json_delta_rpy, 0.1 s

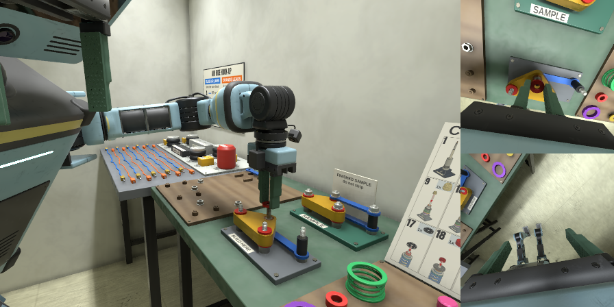R 398 -168 311, 0 0 -100, 0 -100 0, 110. L 588 191 87, 0 0 -100, 56 -83 0, 27. Base. Camera 558 -380 317, -9 97 -22, 100 9 -1

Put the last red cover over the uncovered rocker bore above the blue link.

{"left": {"position": {"x": 0.0, "y": 0.8, "z": -1.2}, "grip": 0.00}}
